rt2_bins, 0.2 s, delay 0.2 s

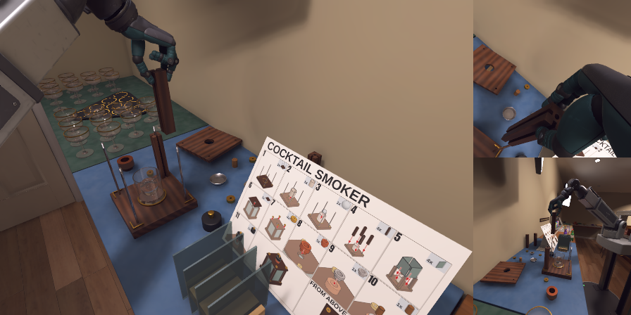R 653 168 1260, 1 0 -100, 99 -16 1, 22, tips 16 27 122, 24 64 123, 7 64 123, -8 29 64, -17 31 57. Base. Camera 266 -362 1457, 65 52 -56, 61 -79 -2

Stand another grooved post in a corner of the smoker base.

0 127 126 119 128 129 127 236 128 128 128 128 128 128 128 128 128 128 128 128 128 128 128 128 128 128
